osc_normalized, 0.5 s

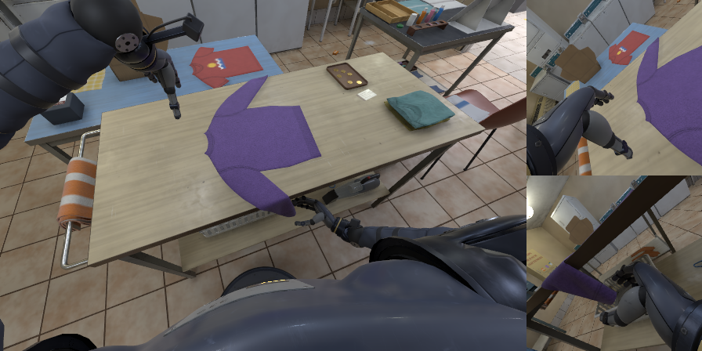R 347 -209 750, 21 96 -18, 98 -21 0, 67, tips 15 6 124, 21 88 125, 4 88 125, -12 89 122, -27 91 108. L 569 80 1143, 0 0 -100, -100 0 0, 96, tips 15 12 123, 21 -106 124, 4 -106 125, -13 -107 122, -28 -104 102. Base. Head -15 58. Camera 117 -18 1447, 51 -14 -85, -26 -97 0

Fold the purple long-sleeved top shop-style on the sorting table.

[0.023, 0.094, -0.003, 0.000, 0.000, 0.000, -0.30, -0.001, 0.028, 0.000, 0.000, -0.022, 0.000, 0.000, -0.023, 0.000, 0.000, -0.027, 0.000, 0.000, -0.038, 0.006, 0.000, 0.000, 0.000, 0.000, 0.000, 0.000, -1.00, 0.000, 0.000, 0.000, 0.000, 0.000, 0.000, 0.000, 0.000, 0.000, 0.000, 0.000, 0.000, 0.000, 0.000, 0.000, 0.000, 0.000, 0.000, 0.000, 0.000]
